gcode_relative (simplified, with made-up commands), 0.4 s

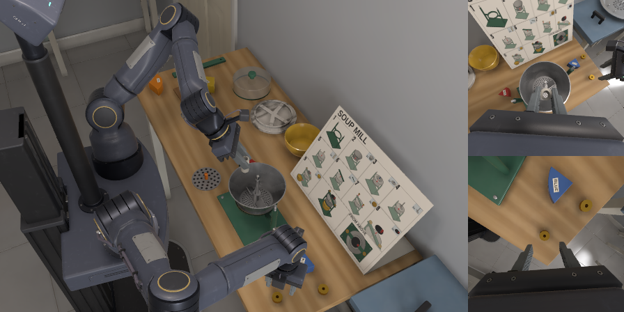R 419 -397 92, 1 0 -100, 78 -62 1, 54. L 410 -101 274, 50 -23 -84, -41 -91 0, 20. Base. Camera 152 -863 1225, 19 63 -76, 96 -28 0

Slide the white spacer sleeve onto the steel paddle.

T2 G91 G1 X13.4 Y-4.4 Z-4.4 A0.0 B0.0 C0.0 S0.2
